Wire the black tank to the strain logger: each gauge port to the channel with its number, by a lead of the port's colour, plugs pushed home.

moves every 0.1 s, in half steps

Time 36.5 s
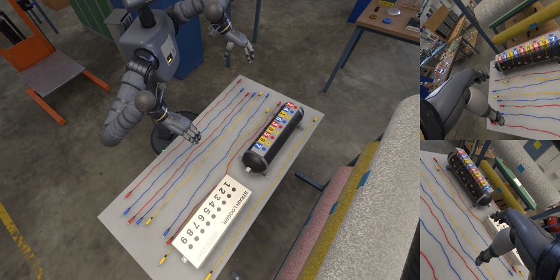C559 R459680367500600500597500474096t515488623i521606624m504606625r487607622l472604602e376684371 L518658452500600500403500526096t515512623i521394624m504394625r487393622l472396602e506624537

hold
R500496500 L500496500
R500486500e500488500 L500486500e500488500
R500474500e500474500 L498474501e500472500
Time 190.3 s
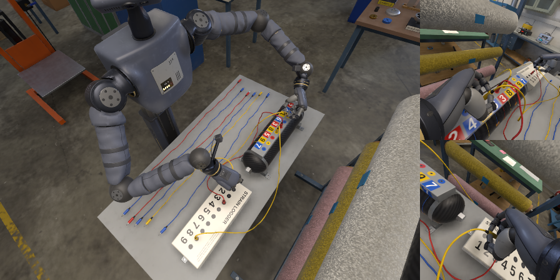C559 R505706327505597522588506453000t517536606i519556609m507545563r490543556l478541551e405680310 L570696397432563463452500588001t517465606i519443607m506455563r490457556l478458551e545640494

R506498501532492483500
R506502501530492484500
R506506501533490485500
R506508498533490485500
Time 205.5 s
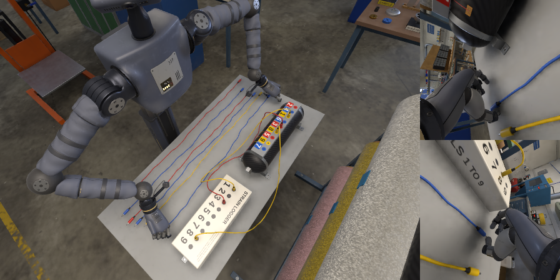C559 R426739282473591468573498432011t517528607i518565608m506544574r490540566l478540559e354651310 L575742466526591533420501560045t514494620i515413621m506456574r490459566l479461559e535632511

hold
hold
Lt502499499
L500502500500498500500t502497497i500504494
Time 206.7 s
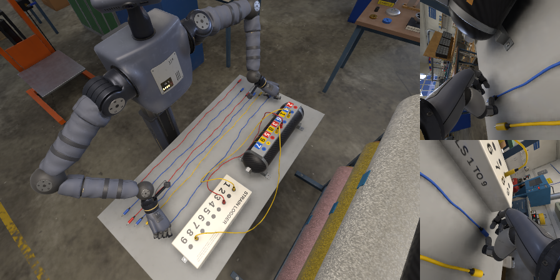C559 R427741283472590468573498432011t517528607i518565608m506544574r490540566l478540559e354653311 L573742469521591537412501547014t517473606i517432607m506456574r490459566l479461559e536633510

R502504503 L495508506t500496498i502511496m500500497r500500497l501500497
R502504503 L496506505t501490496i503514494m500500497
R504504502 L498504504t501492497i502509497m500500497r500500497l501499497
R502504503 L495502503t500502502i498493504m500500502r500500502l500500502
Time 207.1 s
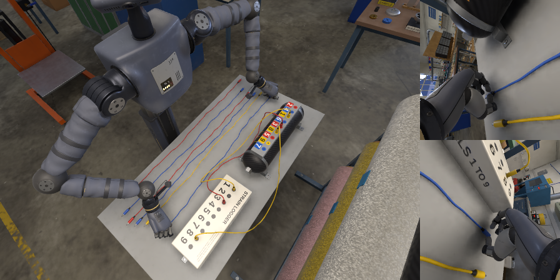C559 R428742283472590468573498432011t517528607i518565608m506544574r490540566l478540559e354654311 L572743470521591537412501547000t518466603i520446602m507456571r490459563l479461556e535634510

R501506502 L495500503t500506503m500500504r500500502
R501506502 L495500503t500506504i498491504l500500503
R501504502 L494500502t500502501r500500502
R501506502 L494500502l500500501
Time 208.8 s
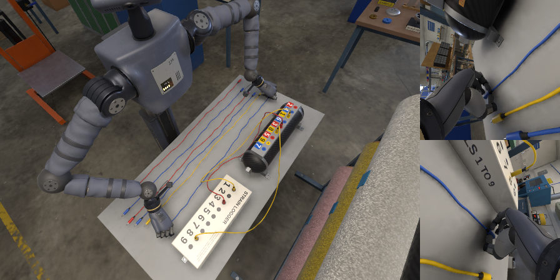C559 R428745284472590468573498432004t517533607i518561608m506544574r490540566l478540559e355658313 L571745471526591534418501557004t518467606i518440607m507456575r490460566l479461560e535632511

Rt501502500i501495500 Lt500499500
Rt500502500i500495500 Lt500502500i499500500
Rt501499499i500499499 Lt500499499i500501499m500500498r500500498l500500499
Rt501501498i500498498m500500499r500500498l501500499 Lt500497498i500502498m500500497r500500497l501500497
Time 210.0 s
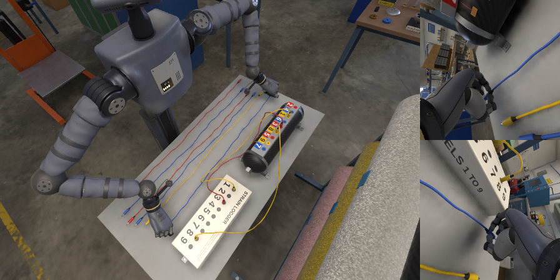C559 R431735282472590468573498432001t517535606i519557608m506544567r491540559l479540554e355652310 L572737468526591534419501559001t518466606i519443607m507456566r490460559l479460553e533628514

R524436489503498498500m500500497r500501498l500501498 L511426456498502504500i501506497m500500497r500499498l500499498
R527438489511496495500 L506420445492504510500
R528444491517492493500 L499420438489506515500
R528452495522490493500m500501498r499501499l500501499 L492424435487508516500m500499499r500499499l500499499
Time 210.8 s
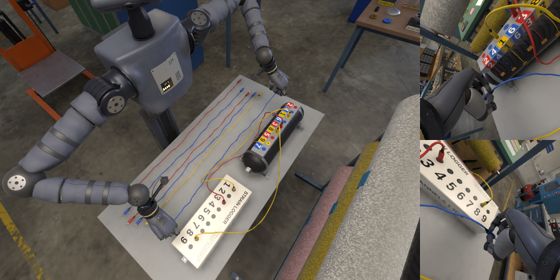C559 R443713281484598488581506441001t517535606i519557608m506545563r490541557l478542551e356632302 L569705440509598517426495567001t518465606i519443607m507455563r490458556l478458551e528621519

R526468502524490489500r500502499 L473442422486510522500
R526470502525490490500 L470446421486510522500
R527472504525490490500 L467448420485510520500
R527474504524490489500 L467450420483510521500
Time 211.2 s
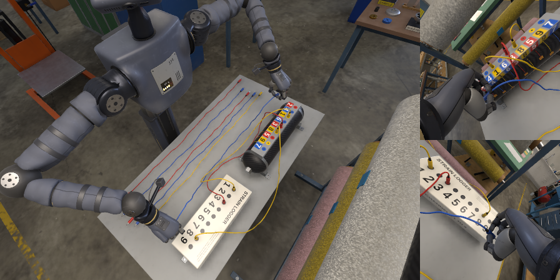C559 R449706282492600505586510450001t517535606i519557608m506545563r490543556l478542551e356628301 L562693422494600506432492573001t518465606i519443607m507455563r490458556l478458551e533623514

R527476504525488488500 L466454419484510523500
R527476504527488489500 L465456417484510523500
R528478505527488489500 L465460417481510522500e537502455
R528482505528488488500 L464464416481510522500
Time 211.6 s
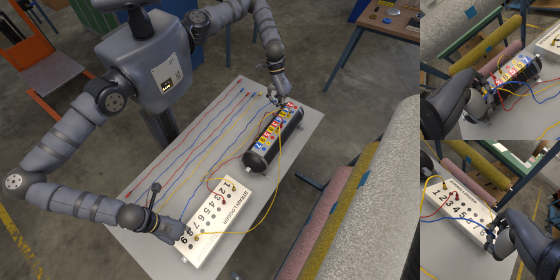C559 R455701283499597524591511459001t517535606i519557608m506545563r490543556l478542551e358633300 L554683404477597494439491579001t518465606i519443607m507455563r490458556l478458551e540624506

R529486504528488488500 L464466416483510524500
R529488504528488488500 L463472414481512525500
R532492505530488487500 L463478414479512526500
R531498503531486486500 L464486416479512526500
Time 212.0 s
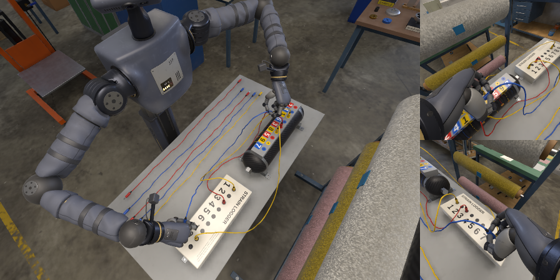C559 R462698285505589545595510470001t517535606i519557608m506545563r490543556l478542551e363645300 L545676384459590484449492585001t518465606i519443607m507455563r490458556l478458551e548627493

R531504503531486486500 L467494416480512528500i501507496r499499499
R530514501530486487500 L472504420480512528500t501494498
R529524500531486489500 L475518428479512526500t500495498
R527540496531486489500 L483538436479512526500t501493498i502508496
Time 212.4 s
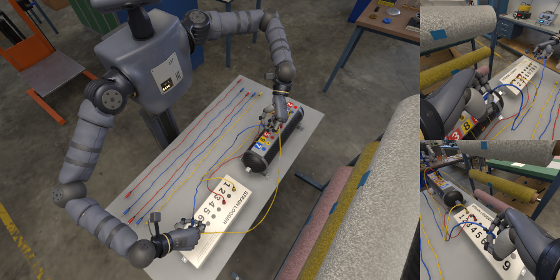C559 R468700286507578563598506481001t517535606i519557608m506545563r490543556l478542551e375658300 L538676368441578477457494590001t518465606i519443607m507455563r490457556l478458550e553634480

R525554495528488488500 L490554446479510526500t501492496i502509495
R521562495520490491500i501493496 L496566462484506518500t501493497i502508496e493560461
R513564498511494495500t501507497i502491495 L500568478492504510500t500492496i501509494
R504554499t501509496i502490494 L500556493t501490496i502510494
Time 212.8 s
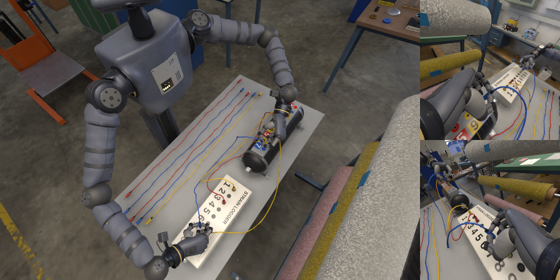C559 R473711285507564577600500491001t517535606i518557608m506545563r490543556l478542551e390669302 L536688357428564473464500593001t518465606i520444608m507455563r490457556l478458550e552647471

R500540500t502512494i502489494 L500540500t501489495i502512493
R499522498t501510495i501490494 L501520502t501491496i501511494
Rt501507497i501493497l500500499 Lt501496498i498507496m500500499
hold
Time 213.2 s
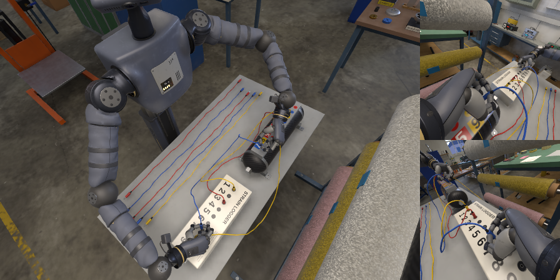C559 R474718285507563577600500491001t517535606i518557608m506545563r490543556l478542551e393671303 L536695357427563473465500594001t517465606i518444608m507455563r490457556l478458550e551651470

Rt501508496i501492496
Rt501510495i502490494
Rt501511494i502489493
Rt501510495i502490494
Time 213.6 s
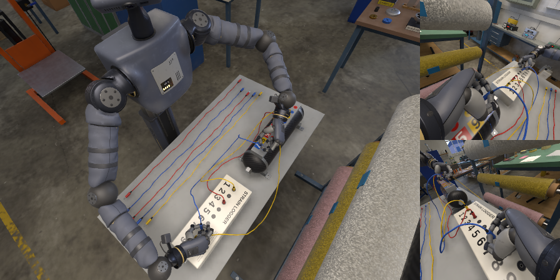C559 R474718285507564577600500491001t517535606i518556608m506545563r490543556l478542550e393670303 L536695357427563473465500594001t518466606i519444608m507455562r490457556l478458550e551651470

Rt501507497i501493496
hold
hold
hold
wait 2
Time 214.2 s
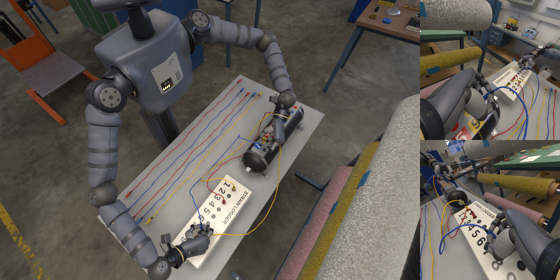C559 R474718285507564577600500491001t517535606i518556608m506545563r490543556l478542550e393670303 L536695357427563473465500594001t518466606i519444608m507455562r490457556l478458550e551651470

R499510503497500499500 L499506498501500497500
R502516506496500501500 L499510498501500494500
R501512504497500499500
L498502501
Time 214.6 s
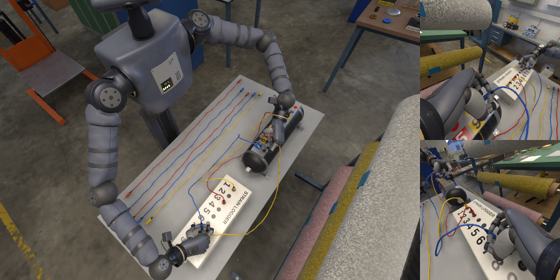C559 R474720286507565575600500491001t517535606i518556608m506545562r490543556l478542550e393671304 L536696357429565473465500594001t518466606i519444608m507455562r490457556l478458550e551650470

hold
Rt502508496i502492495
Rt502510496i502490495
Rt502508497i502492496
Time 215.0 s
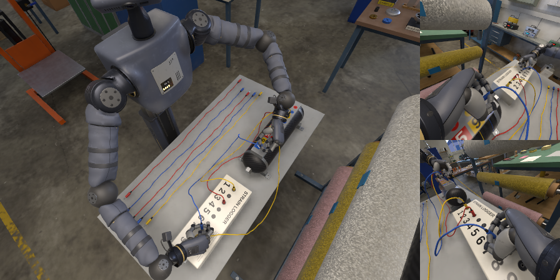C559 R474721286507565575600500491001t517535606i519556608m506545562r490543556l478542550e393671304 L536696357429565473465500594001t518466606i519444608m507455562r490457556l478458550e551651470

R500502500t501507497i501493496
L502502499
R500506500500500500500 L503506501501500497500
R500512500 L501510502
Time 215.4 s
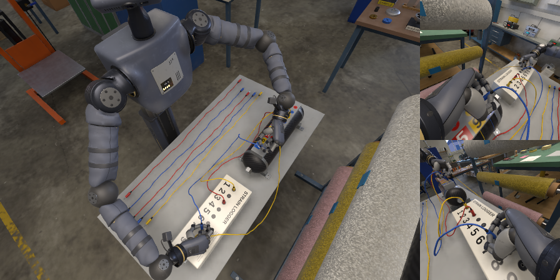C559 R474721286507566575600500491001t517535606i518557609m506545562r490543556l478542550e393671304 L536697357430566473465500594001t518466606i519444608m507455562r490457556l478458550e551651470

R500512500 L500510500
R499508498t502508496i502491495 L502508499
Rt501510495i502490494
R500504500t501511494i502489493
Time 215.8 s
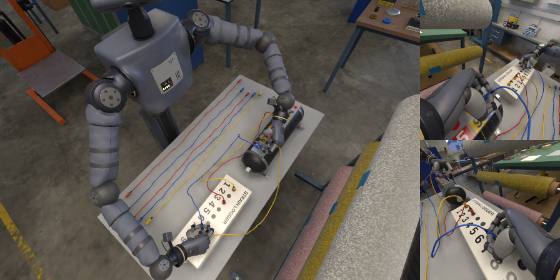C559 R474723286507566575600500491001t517535606i518556608m506545562r490543556l478542550e394672304 L536698357430566473465500594001t518466606i519444608m507455562r490457556l478458550e550651469

Rt502513493i503488492 Lt500494498i502508495m500500501
Rt502514493i503486492 Lt500492497i502509493
Rt503517490i504484489l501500501 Lt501489495i503512491l500500501
R499502496503500501500t503521487i505480486 L504500502498500504500t502483491i504517487r500500501
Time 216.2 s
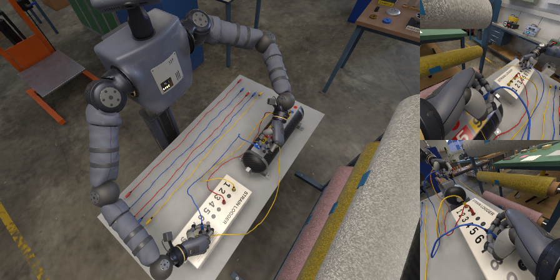C559 R474723286507566575600500491000t517536606i518556608m506545562r490543556l478542550e394672304 L536698357430566473465500594001t518466606i519444608m507455563r490457556l478458551e551651469

R500502493507500500500t503522486i505480485 L509500503t503479488i505519484
R499502491507500500500 L512500504497500507500
R498502487507500500500i505479485 L512502504498500508500i505520484r500500499
R498502487507502500500 L513502505497498507500t502480488
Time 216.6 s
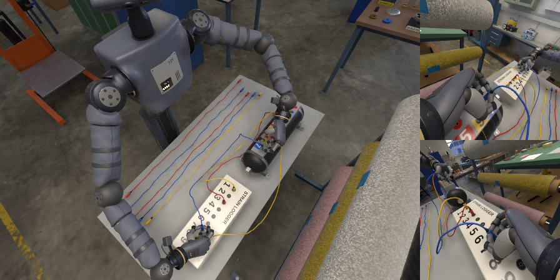C559 R474722285507561579600500491000t518536606i518556609m506545563r490543556l478542551e397672303 L538698358426562472465501594001t519465606i519444608m507455563r490457556l478458551e550653470

R499502484507502500500 L515502504497498507500
R498502482507500500500 L515502504500500507500
R496504483507500500500 L513504505500500507500
L511504505
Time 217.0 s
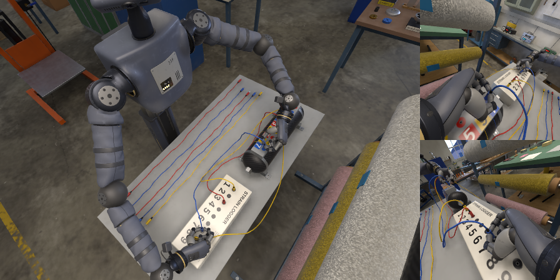C559 R474722283507558581600500492000t518536607i518557609m506545563r490543556l478542551e402671303 L540697358424558471465500594001t519465606i519444608m507455563r490457556l478458551e549655470

L508504504
hold
R497506492 L506506501
R497508492 L504508502
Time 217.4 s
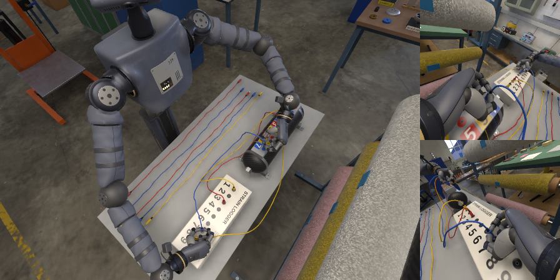C559 R474722283507557582600500492000t519536607i518557609m506545563r490543556l478542551e402671303 L540697358424557471465500594001t518465606i519444608m507455563r490457556l478458551e549655470

R494508492 L503510505
R495508493t502523485i505478483 L505510504
R497508492 L506510501
R495510493 L503508501
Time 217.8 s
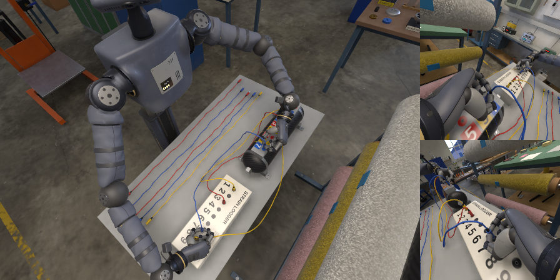C559 R474723283507558581600499492000t519536607i519557609m506545563r490543556l479542551e403671303 L540698359424558471465501594001t518465606i519444608m507455563r490457556l478458551e548656470

R494510495 L502508503
hold
hold
hold
hold
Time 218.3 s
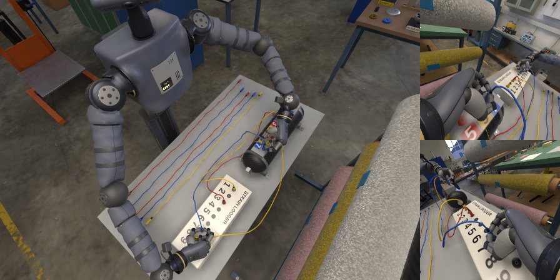C559 R474723283507558581600499492000t519536607i519557609m506545563r490543556l479542551e402671303 L540698359424558471465501594001t518465606i519444608m507455563r490457556l478458551e548656470

hold
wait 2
R498506497 L501504502t501484492i503517488
R499504498t501517489i503483488m500499502r500499502l500499501 L500502500t500495498i501506497
R499502498t500506496i501495495m500498507r500499503l501498505 Lt500501500i500499500
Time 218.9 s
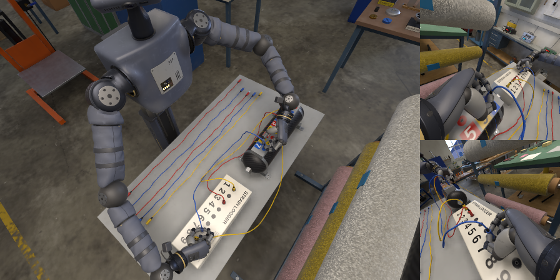C559 R474723283507559581600499492000t518536607i519557609m506545563r490543556l479542551e402672303 L540698359424558471465500594001t518465606i519444609m507455563r490457556l478458551e549656470

R499502498501502502500t499497500i499504498m500500508r500498508l500498505 L500500500501500497500t500502500i499498500
R499498498488502503500t499496501i499505499m500499509r500498505l500498505e472492498 L500498500505500487500t500504500i499497500
R500494500473500504500t499496500i499505499m500500508r500499503l499499504 L501494497509498474500i499497500
R500490500468500503500t500497500r500500502 L499490498512498468500
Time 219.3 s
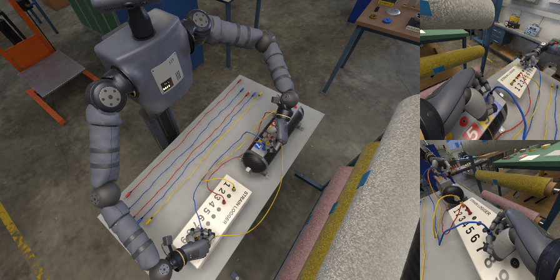C559 R474723282506569572600501491006t517532607i518562608m507543575r490541563l479539557e396670302 L541698359432569474464500593007t518469606i518440609m507455563r490457556l478458551e550651471

R500490500465500502500t500499500i500501500m499500504l500500502 L498490501512500465500t500499500i500497499m500501505r500500503l501502503e522444497
R500488500463500503500i500499500m499500501r500500502l500500502 L498490501512500465500i500498499m500502507r500501504l500501503
R500488500463500503500t500501500m500500499r500500502 L500490500513500467500m500502508r500502507l500501504
R500490500465500502500i500499500 L500492500513500467500m500500506r500501504
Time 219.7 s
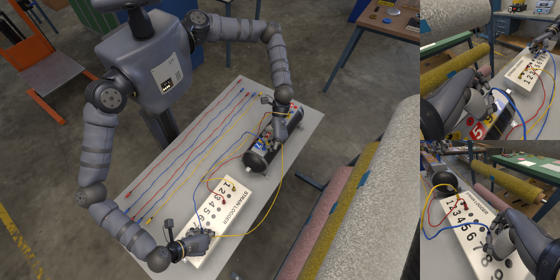C559 R474721281504586550600501491006t517532607i518562608m506543576r490541565l478539559e385667302 L541697359453586482464500593006t518468606i518438608m507458571r490459561l478460555e554640469

R498492501465500502500m500500498r500499501 L499494498512500465500m499499504r500499504l501502504
R500490500463500503500 L497494499512502465500r500500502
R501492502466500504500m500500499e474472494 L499492498512500468500r500500502l501501503
R501494502479500502500 L502494499508500480500i500501500m500500501
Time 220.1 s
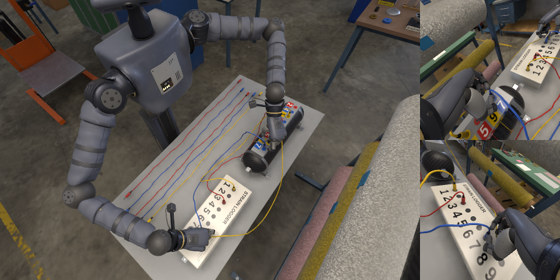C559 R473719280502596527600501491005t517532607i518562608m506543574r490540566l478539559e378662301 L542695359475596490465501594006t518468606i518437608m506456573r490459564l479461559e556635466

R500498500 L502498499503500493500r500501501
L500502500r500501501
hold
Lr500500501
hold
L498500501
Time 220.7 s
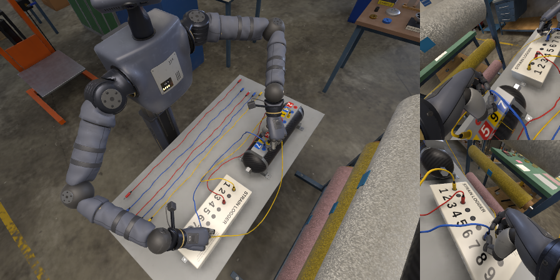C559 R473719280502597526600500491005t517532606i518562608m506543574r490540566l478539559e378661301 L542696359476597491465500594006t518468606i518438608m506457574r490460566l479461559e556635465

hold
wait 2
R501498504t500504500i500495500 L497500502t500495500i501505500
R500498507 L494500502
R501500504t500504500i501495500 L496500501i500505500
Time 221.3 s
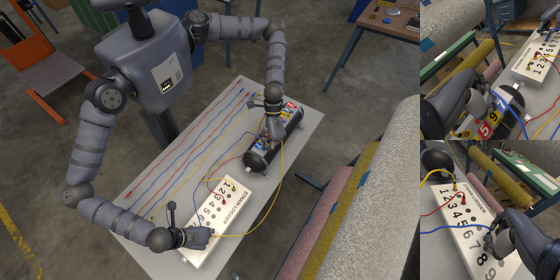C559 R474719281502597526600500491002t517534607i518560608m506543574r490540566l478539559e377661301 L541696359476597491465500594002t518466606i519440608m506457574r490460566l479461559e556635465

Ri501495500 Li500505500
Ri501495500 Li500505500
Rt500497500i500495500 L502500499t500499500i501505500
R499500496t500502498i500496498 L504500499t500499499i501503498
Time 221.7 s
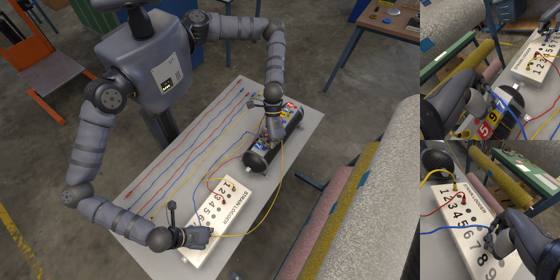C559 R474719281502597526600500491000t517535607i519554608m506543574r490540566l478539559e377661301 L541695359476597491465500594000t518463607i519445609m506457574r490460566l479461559e556635465

R498502494t501510494i502491494m500500497r500500498l501500498 L506502501t501491495i502510494m500500498r500500498l500499498
R498506494t502517490i503486490r500500497 L504506502t501485491i503515490m500500497r500500497l501500497
R499510498t502518490i502485489m500500497l501500497 L501512502t502483490i504517489m500500497l501500497
R497514502i501485489m500500497r500500497 L499516503m500500497r500500497l501499498
